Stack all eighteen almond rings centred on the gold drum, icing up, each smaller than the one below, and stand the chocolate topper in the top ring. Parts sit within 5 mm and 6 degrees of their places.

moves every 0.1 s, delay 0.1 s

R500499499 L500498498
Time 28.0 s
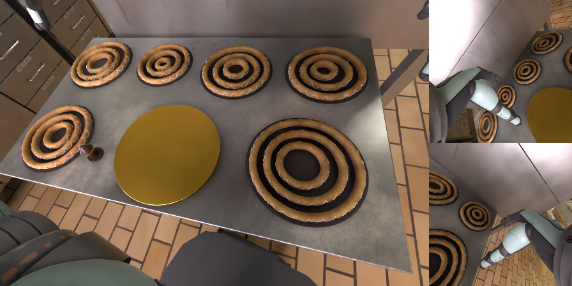C562 R553541298500600500543500590081t513490603i518589604m503590605e603494230 L456523314500600500457500410081t513510603i518411604m503410605e383517281 E527545

R500494498 L500494497
R500485496501500500500e499490497 L500486496501500500500e500489499
R499477496e497481495 L499478496e499479496
R499472496e495477495 L499472495501500500500e499473494
R500477497e496480497 L500476497e499474494
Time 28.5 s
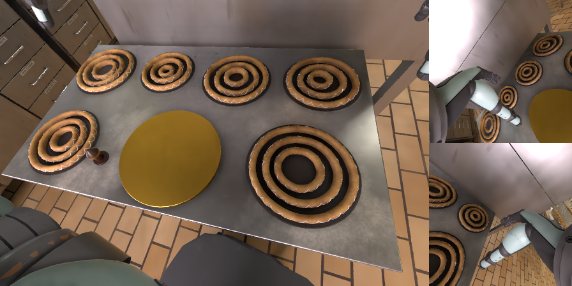C561 R555541301500600501543499590081t513490603i518589604m503590605e603496231 L457523316500600501457501410081t513510603i518411604m503410605e384519284 E527545

R501481500e496481497 L501480500e499474494
R502484502e496482498 L502482501e498475493
R502486501e497483499 L502485501e498475493
R502492500500500500500e498486500 L502491501499500500500e497478493
R501499500 L501498500
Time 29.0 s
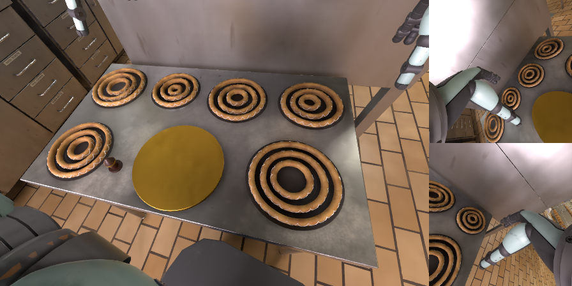C557 R559546308500600500544500590081t513490603i518589604m503590605e604500236 L462528325500600500456500410081t513510603i518411604m503410605e387520289 E527545

L501500500
hold
hold
R500497498500500500500
hold
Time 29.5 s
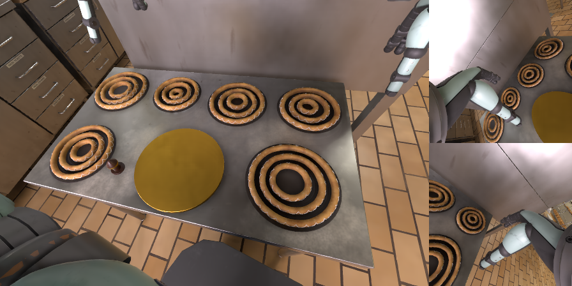C557 R560548310500600500544500590081t513490603i518589604m503590605e605500237 L463530326500600499456500410081t513510603i518411604m503410605e387519289 E527545

Li499500500m500510501
Li497500500m500537490
Li496500500m501549470
Li496500500m502537462
Lm502517470
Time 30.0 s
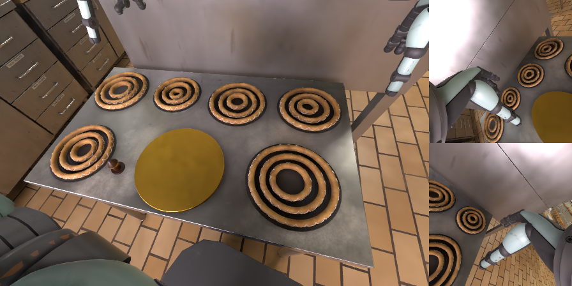C557 R560548310500600500544500590081t513490603i518589604m503590605e605500237 L463530326500600500456500410065t513510603i515411604m504454587e387519289 E527545

hold
Lm500502494
L500498498m500501496
hold
Ri498500500m500490501
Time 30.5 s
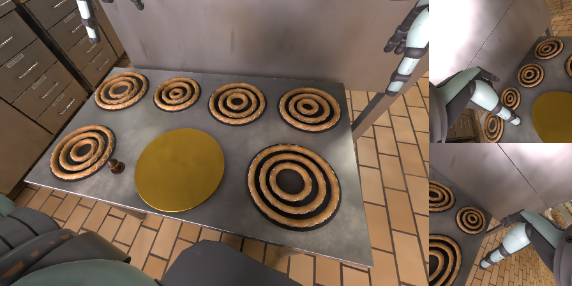C557 R560548310500600500544500590081t513490603i518589604m503590605e605500237 L463530326500600500456500410060t513511603i513412604m505464563e387519289 E527545

Ri497500500m500463490
Ri496500500m501451469
Ri497500500m502463462
Rm501483471
Ri499500500
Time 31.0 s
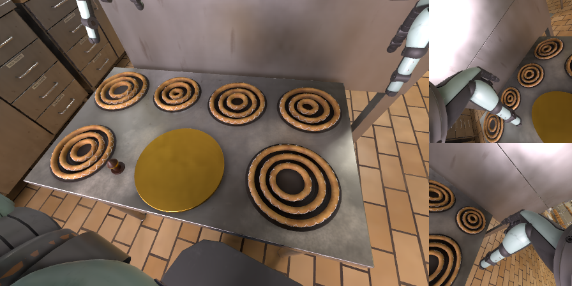C557 R560548310500600500544500590062t513490603i514589604m505539573e605500237 L463530326500600500456500410060t513511603i513412604m505464562e387519289 E527545

Rm500498494
Rm500500495
hold
R498500499500500503500
R492504501500501508500e501505504
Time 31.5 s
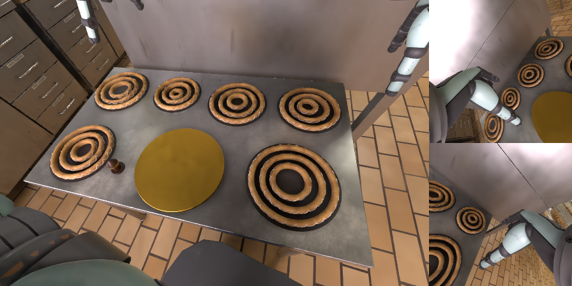C557 R560548310499600500544500590061t513489603i513589604m505537562e605500237 L463530326500600500456500410060t513511603i513412604m505464562e387519289 E527545

R486508502500502513500e501506505
R479510503499503518500e503510507
R473511504499505525500e504514509
R467512505497507531500e505514508
R461509505495510537500e505519511
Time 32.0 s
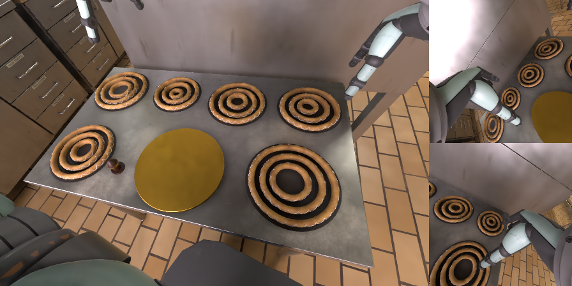C557 R547554312465594499547518586061t513489603i513589604m505537562e606504240 L463530326500600500456500410060t513511603i513412604m505464562e387519289 E527545

R457504506493514543500e506523512
R457497508490517550500e506525511
R460488511485521556500e507529511
R466477516480525561500e507532511
R477465521475527565500e507533509
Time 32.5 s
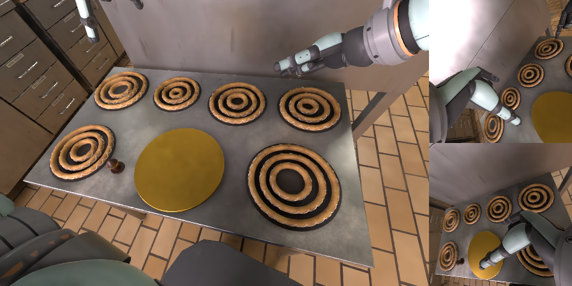C557 R522550318405530509529573562061t513489603i513589604m505537562e609516246 L463530326500600500456500410060t513511603i513412604m505464562e387519289 E527545

R490455526471528571500e506534508
R509449533466529576500e505535507
R531452538463528580500
R550465540462527583500
R566480538462525584500
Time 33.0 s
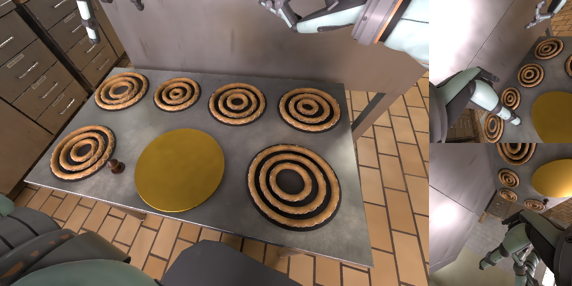C557 R528524339460441570429568517061t513489603i513589604m505537562e611532250 L463530326500600500456500410060t513511603i513412604m505464562e387519289 E527545

R573498532464523583500e502536501
R573514523467523580500e500530501
R567528513469523576500e499530500
R559541504471523572500e499529499
R549548496474524567500e498526498
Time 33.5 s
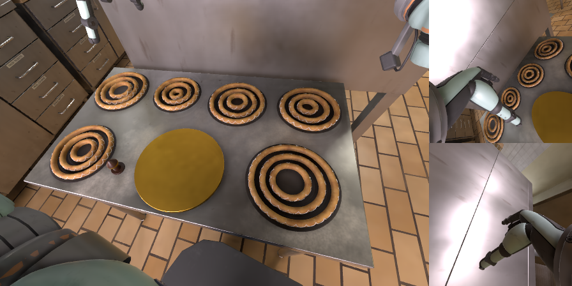C557 R568533354547518587428451549061t513489603i513589604m505537562e612550250 L463530326500600500456500410060t513511603i513412604m505464562e387519289 E527545

R538552488475524560500e498525498
R529550481476523553500e498522497
R520547477477522547500
R513540475479520540500
R508534475481518533500e498516497
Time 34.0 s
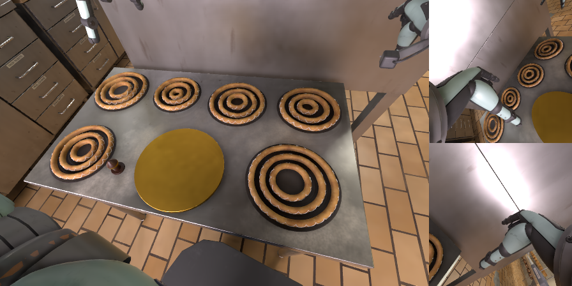C557 R584563344516589544518454587061t513489603i513589604m505537562e612562247 L463530326500600500456500410060t513511603i513412604m505464562e387519289 E527545

R505528476483516526500e497515498
R503522479486513521500e497512498
R502515483489510516500e498508498
R501510486491507511500e498506499
R500505490494504507500e498504500
